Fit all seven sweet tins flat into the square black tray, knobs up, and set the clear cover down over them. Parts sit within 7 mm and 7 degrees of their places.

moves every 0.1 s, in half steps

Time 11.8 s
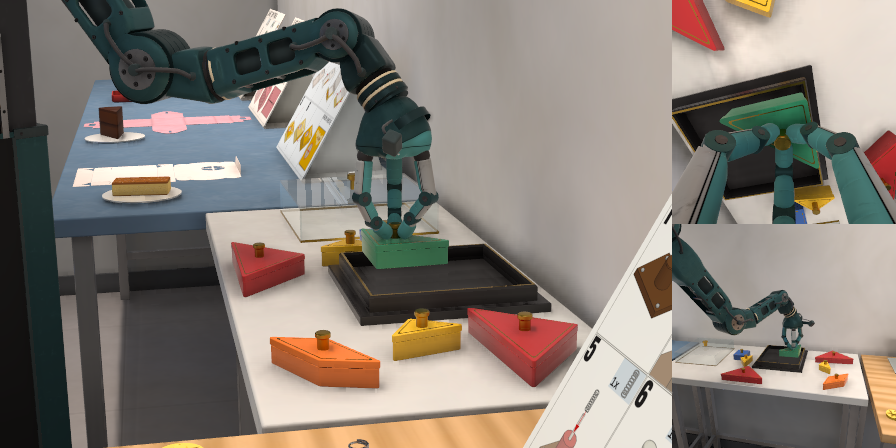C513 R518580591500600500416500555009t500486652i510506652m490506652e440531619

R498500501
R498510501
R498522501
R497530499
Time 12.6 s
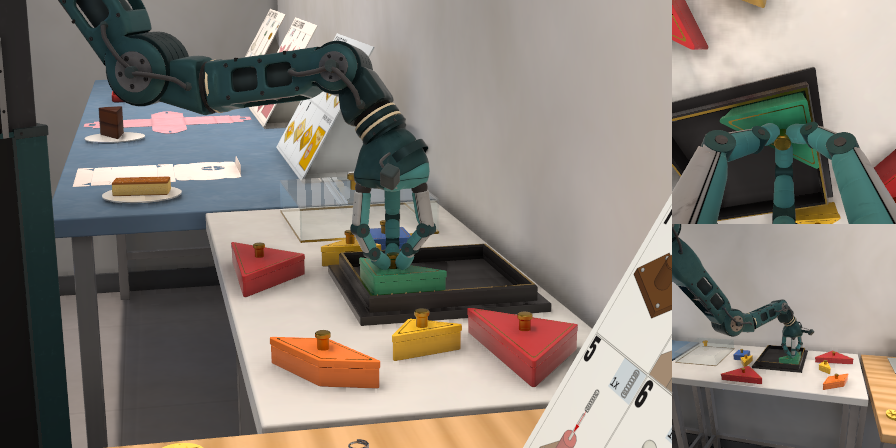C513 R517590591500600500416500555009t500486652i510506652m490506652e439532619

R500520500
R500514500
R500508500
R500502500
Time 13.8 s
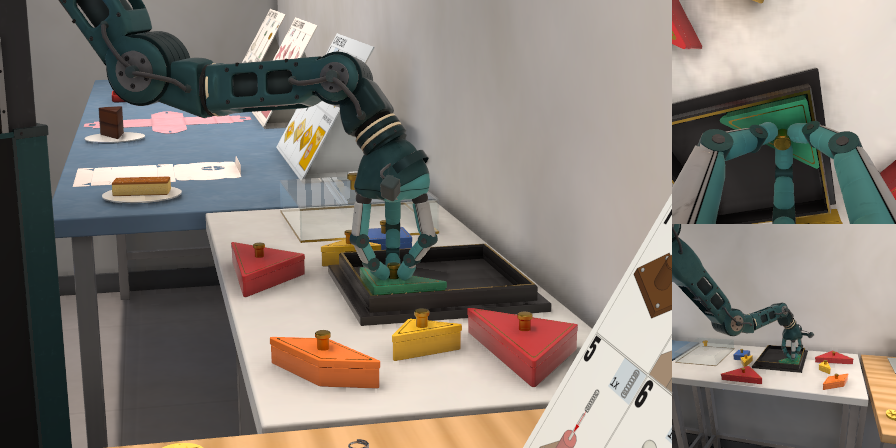C513 R517593591500600500416500555013t500483652i512507652m488507652e439532619

R500490500t500490500i510506500m490506500
R499484498t500487500i513507500m488507500
R496472491500502500500t500491500i510506500
R492462480500506500500
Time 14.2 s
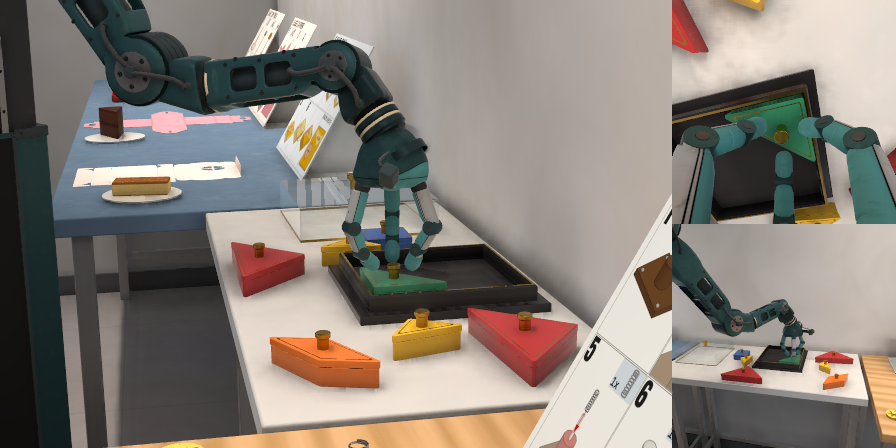C513 R517589590500600500417500555037t500472652i522513652m478513652e439532619

R482466449500516500500
R472476421500526500500
R467484408500532500500
R466492406500536500500
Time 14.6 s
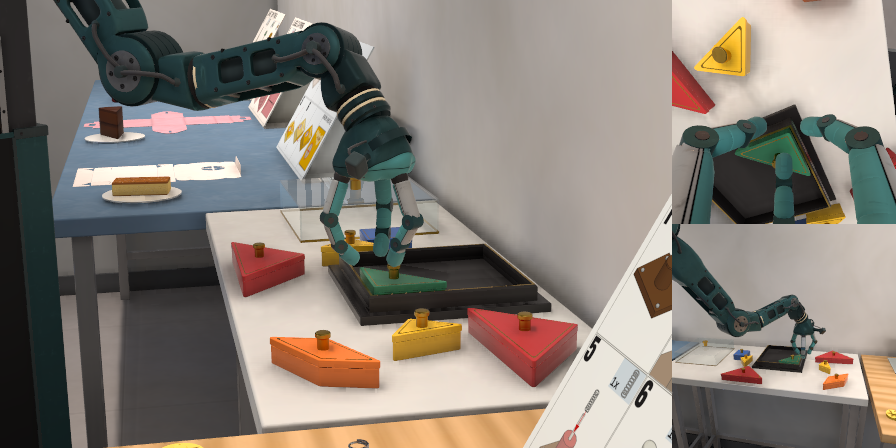C513 R511583573500600500430500571040t500471652i524514652m475514652e438532613

R464498407501538502500
R465498408500538500500
R468500409500536500500
R468502409498536501500
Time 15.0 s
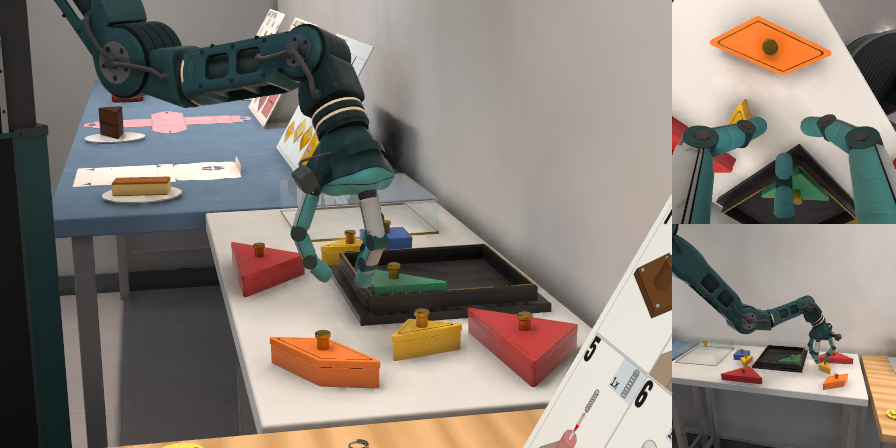C513 R503583553500600501453499588040t500471652i524514652m475514652e439528604

R467506408498534501500
R467510412500532500500
R475518432500520500500
R486524460498508501500
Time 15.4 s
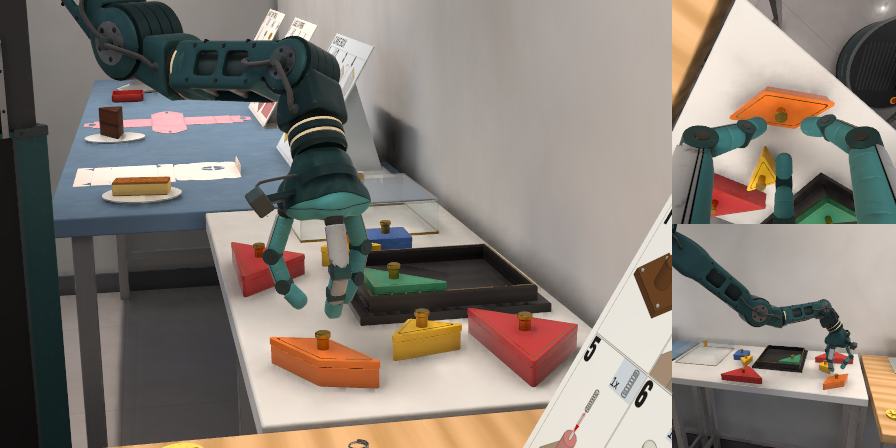C513 R497587536500600501470499596040t500471652i524514652m475514652e441521594

R493516483
hold
hold
hold
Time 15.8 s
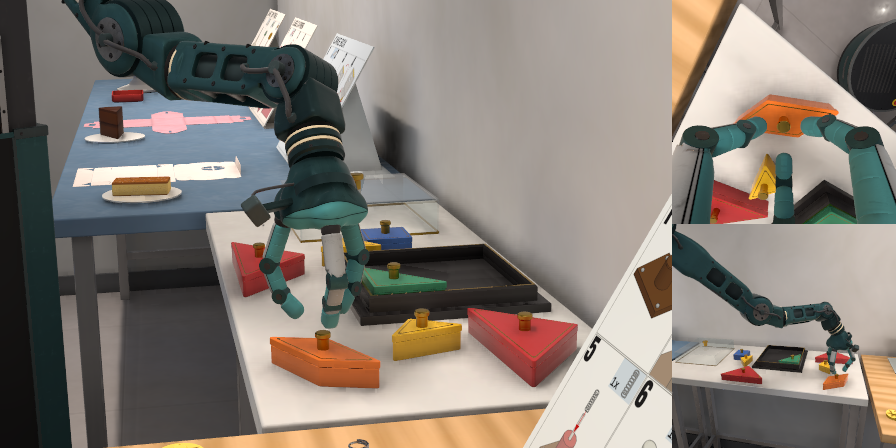C513 R497588535500600500471500596040t500471652i524514652m475514652e441520593

R503512501t500502500i498499500m502499500
R502524499499502498500t500504500i496498500m504498500
R500528500t500504500
R500528500t500504500i496498500m504498500
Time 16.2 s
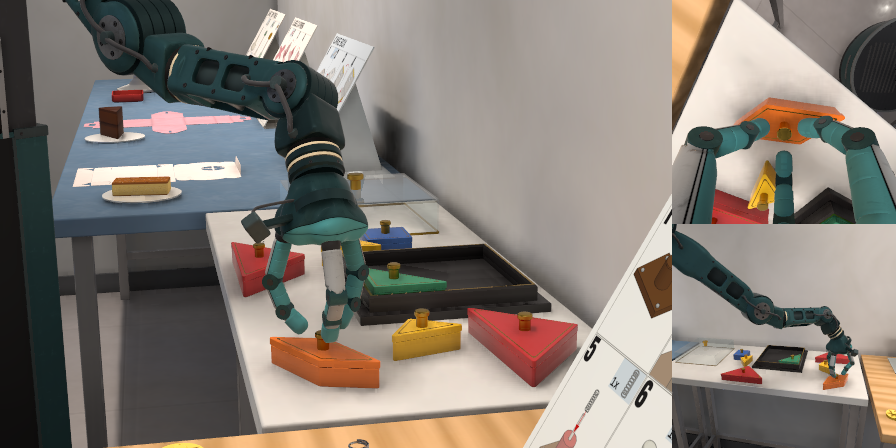C513 R497593535500600500472500596033t500475652i521512652m478512652e442520593

R500522500t500504500i496498500m504498500
R498516501t500504500i496498500m504498500
R500508500t500504500i496498500m504498500
Rt500504500i496498500m504498500
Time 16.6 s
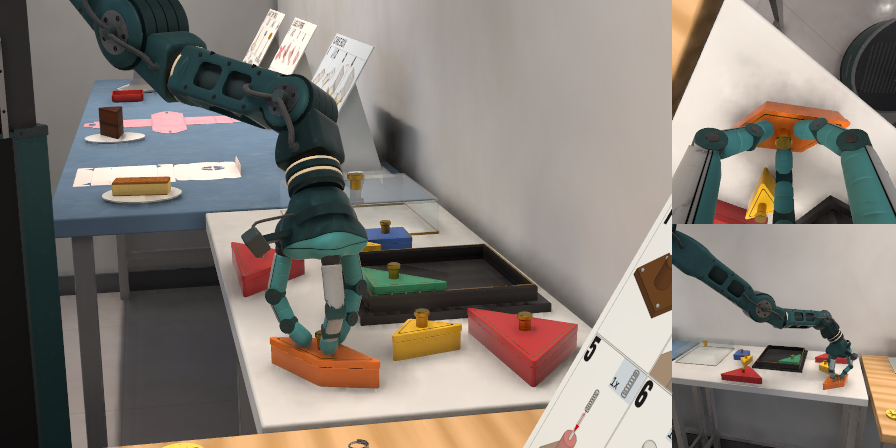C513 R497596535500600500472500596023t500480652i517510652m483510652e443518592

Rt500504500i496498500m504498500
R500500500t500504500i496498500m504498500
Rt500504500i496498500m504498500
Rt500504500i496498500m504498500
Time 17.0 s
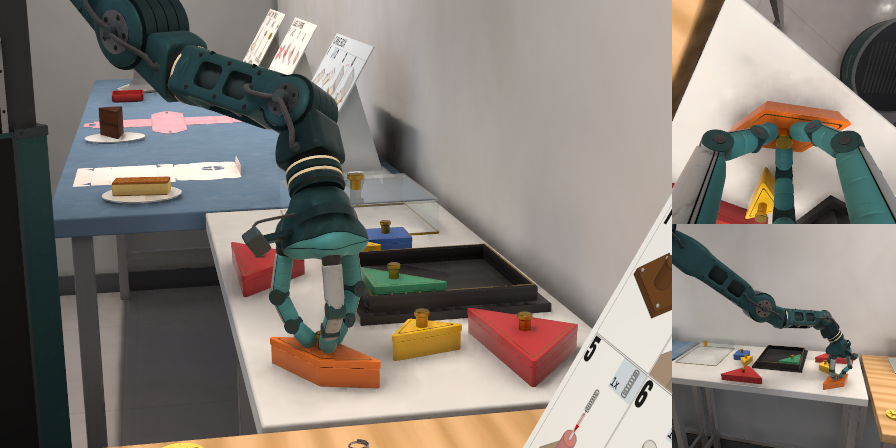C513 R497596535501600500472500596014t500484652i513508653m487508652e443518592

R500498500t500504500i496497500m504498500
R500494500t500499500i500500499m502499500
R501476502t500503498i495497497m504498497
R503454507500502500500t500506497i491495495m508495495
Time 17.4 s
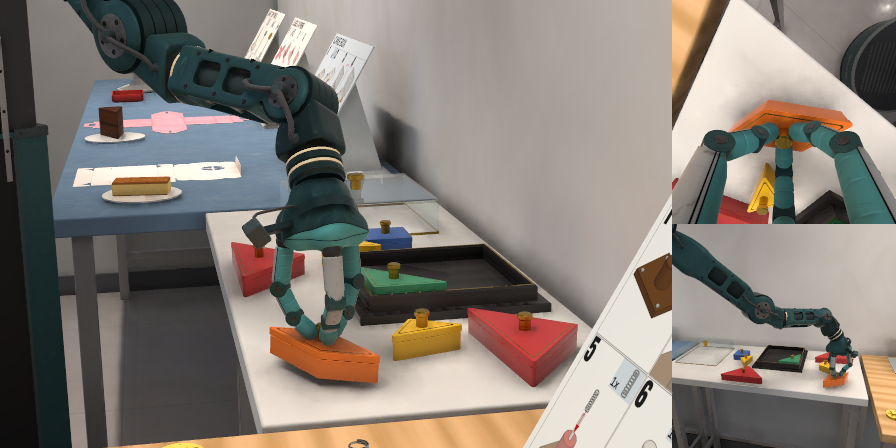C513 R497592535501600500472501596012t500485652i512507652m488507652e442519592

R506436530500506500500t500509496i488493494m511494494
R509428555500510500500
R512444579501516502500i490494495
R517464595501518502500
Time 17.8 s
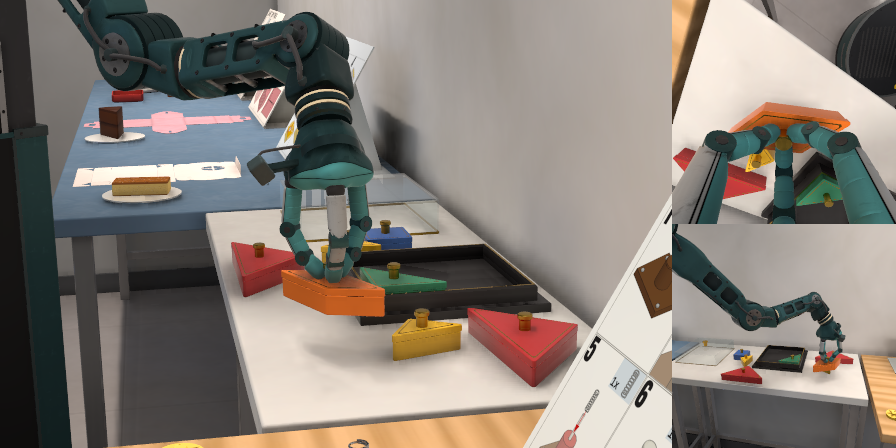C513 R499579548501600499481501598009t500487652i511506652m489506652e440525600

R520482602501518502500
R520492602500520500500
R520496602500520500500
R520498602503520501500
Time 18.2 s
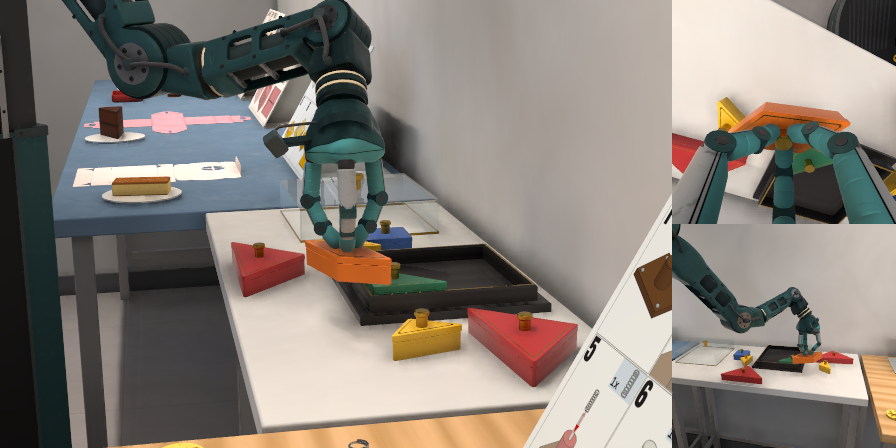C513 R504577571501600499495501600009t500487652i511506652m489506652e441529612

R520500602503520501500
R520500602501518502500
R520500602500518500500
R520500602502518499500
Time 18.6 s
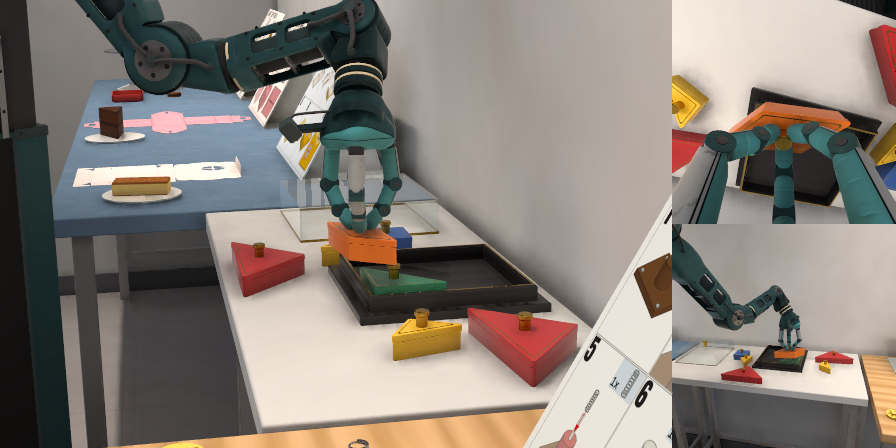C513 R508578593501600499510501600009t500487652i511506652m489506652e444529622

R520502602503516501500
R517504597501514502500
R513510575500508500500
R508514546
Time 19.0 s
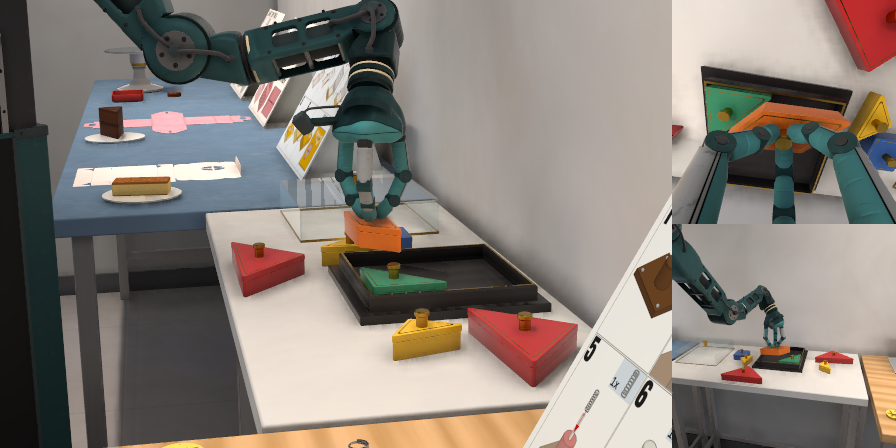C513 R511579612501600499518501598009t500487652i511506652m489506652e448527631

R504510520502502499500
hold
hold
hold
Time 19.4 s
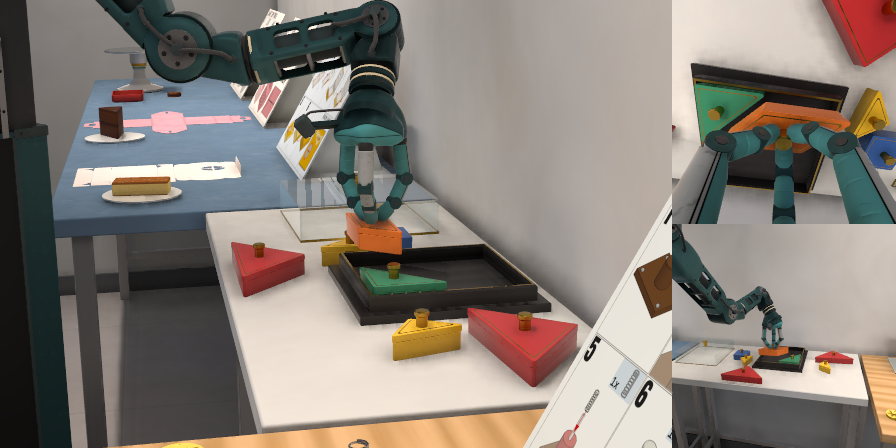C513 R512580613501600500519500598009t500487652i511506652m489506652e449526632

R500510500501500502500
R499522503
R500530500501500502500
R500534500
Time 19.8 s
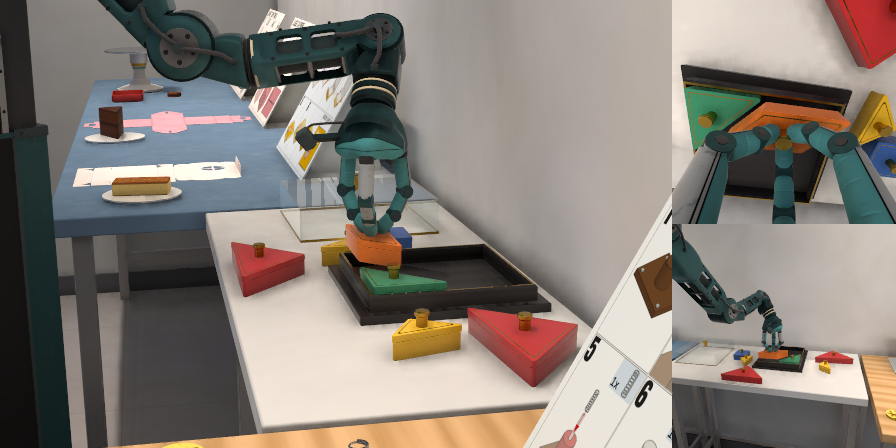C513 R512585613499600500519500598009t500487652i511506652m489506652e449526631

R500532500i491494495m508494495
R500532500i491494495m508494495
R500526500i491494495m508494495
R500520500i491494495m508494495
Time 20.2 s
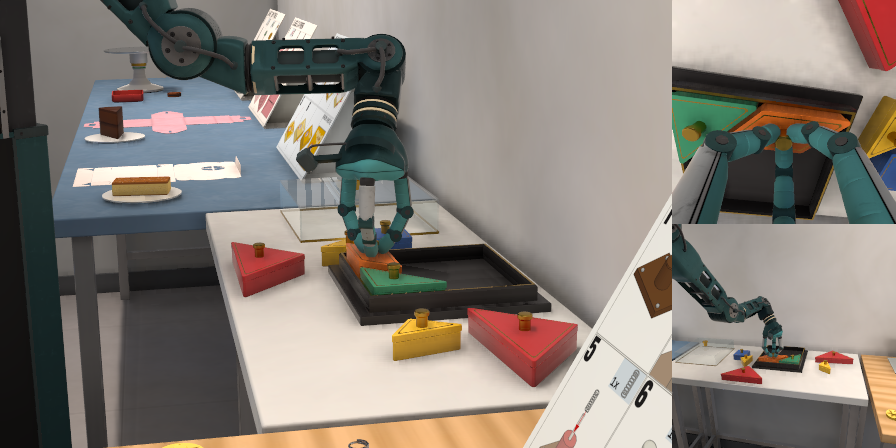C513 R512591613499600500519500598009t500487652i511506652m489506652e450525631

R500514500i491493495m508494495
R499508498i491493495m508494495
Ri491493495m508494495
Ri491493495m508494495
Ri492493495m508493495
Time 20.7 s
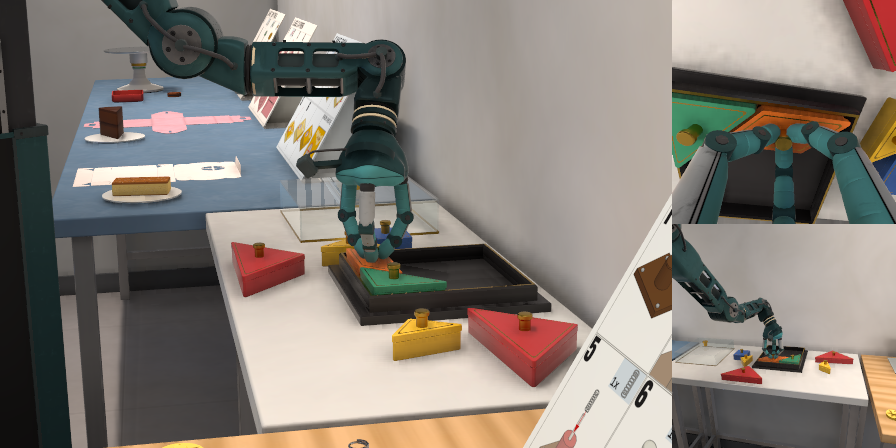C513 R512593613499600500519500598009t500487652i511506652m489506652e450525631

Ri492493495m508493495
Rt500506497i494495496m506495496
Rt500502499i498498499m502498499
R499502498500502500500t500499500i501500500m499500500
Rt500498500i501501500m499501500
Rt500498500i502501500m498501500
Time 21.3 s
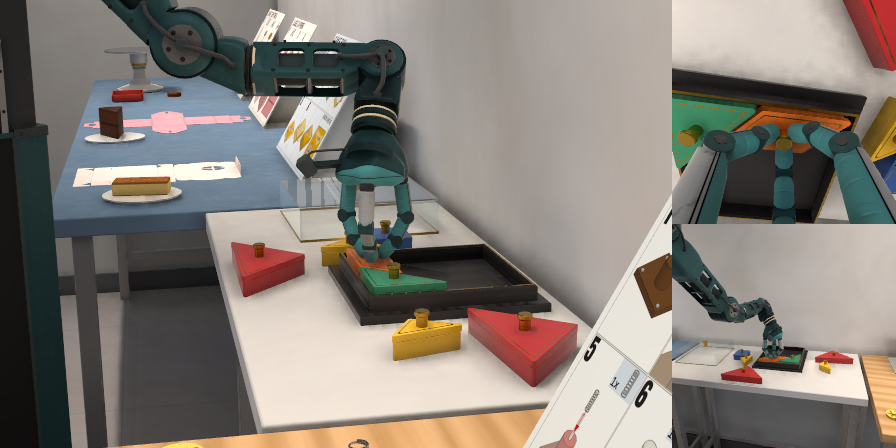C513 R512593613500600500520500598011t500486652i512507652m488507652e450525631

R500500500t500497500i502501500m498501500
R500496500t500493500i506504500m494504500
R500492500t500487500i513507500m487507500
R497488503t500489501
R481486518500506496500i507504501m492504501
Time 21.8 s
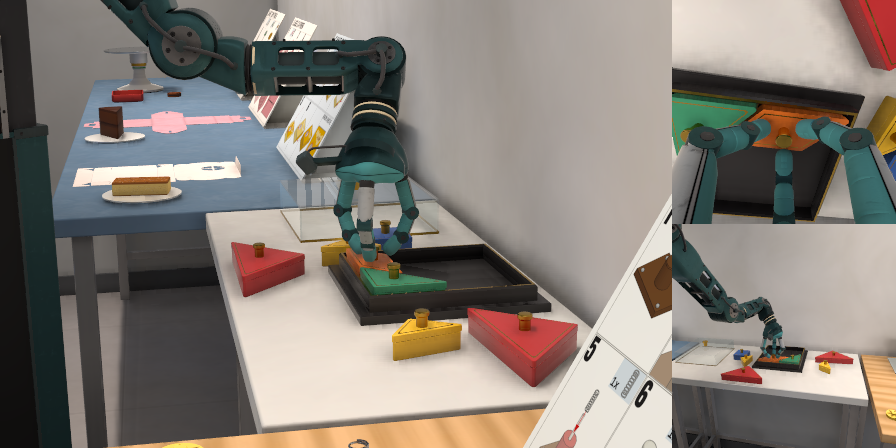C513 R511592613499600500520500598034t500474652i522513652m478513652e450525631

R469486534500516489500
R460490540501530480500
R459490538503540469500
R462492535507544463500
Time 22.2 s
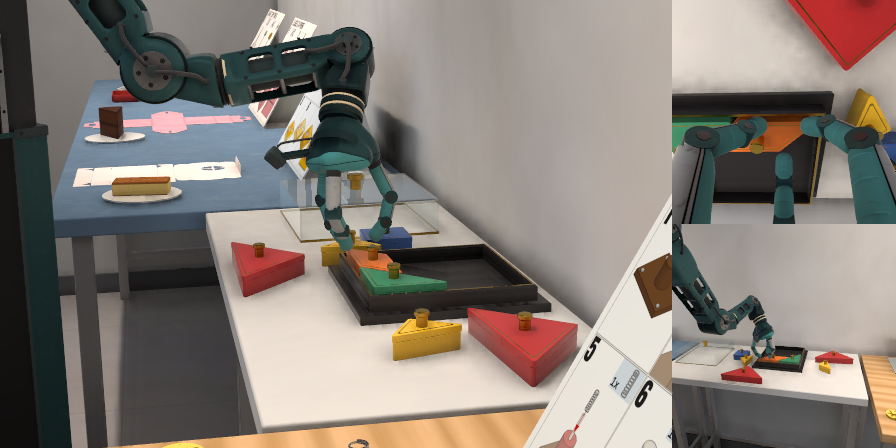C513 R504589621515599499539495592040t500471653i524514653m475514653e437535634

R466494529512542461500
R472494526517540461500
R472494526521540461500
R470494527527540465500
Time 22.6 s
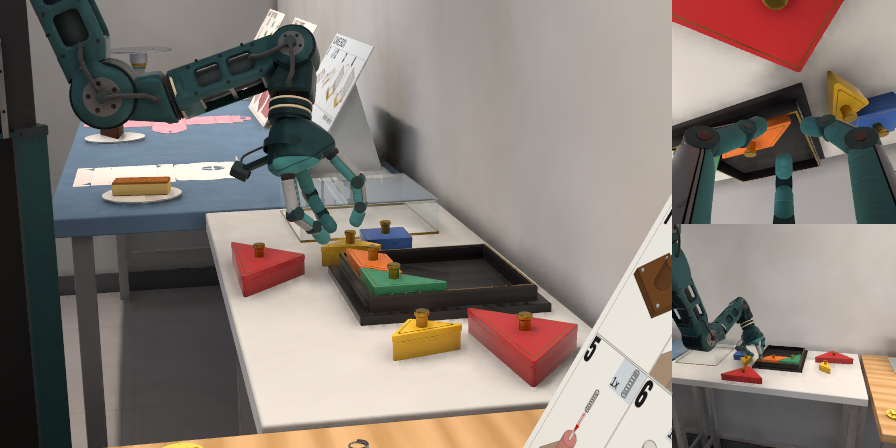C513 R498587628544590501561470573040t500471653i524514653m475514653e419543634

R467492531534540471500
R466492533539540478500
R465492531541538484500
R467492531545538488500
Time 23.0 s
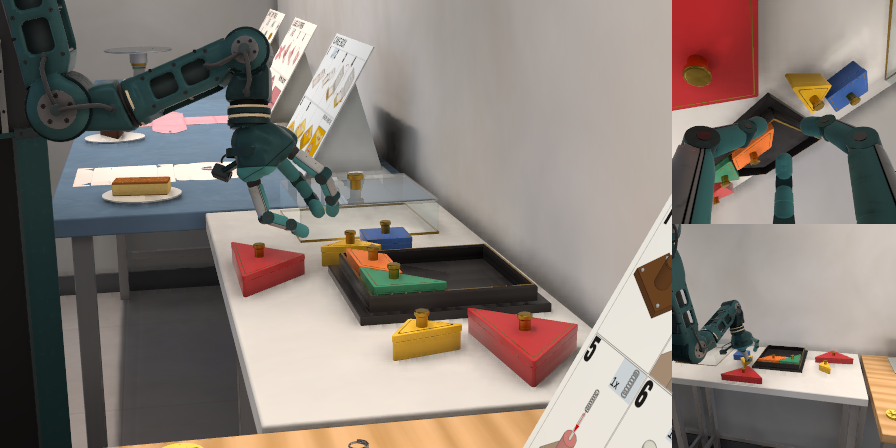C513 R491585635561579508570442541040t500471653i524514653m475514653e405546633

R468492532547536494500
R468492532548536500500
R468490532549536504500
R468490532549534508500
